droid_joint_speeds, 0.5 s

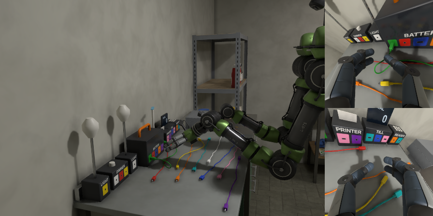R joints -15 7 114 1 -69 88, 656 -158 77, 77 -45 -46, -27 -87 41, 22, tips 0 -20 146, 12 19 147, -12 19 147. L joints -9 12 111 0 -75 81, 684 208 93, 74 51 -43, 27 -82 -51, 22, tips 0 20 146, 12 -19 147, -12 -19 147. Torso joints 565. Base. Camera 267 1322 526, 36 -91 -20, -93 -36 -4

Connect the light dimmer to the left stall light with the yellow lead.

[0.02, -0.07, 0.00, -0.09, 0.10, 0.16, 0.82, 0.000, 0.000, 0.000, 0.000, 0.000, 0.000, 0.000, 0.000, 0.000, -0.21, 0.11, -0.21, -0.67, 0.01, 0.84, 0.82, 0.000, 0.000, 0.000, 0.000, 0.000, 0.000, 0.000, 0.000, 0.000, 0.000, 0.000, 0.000, 0.000]
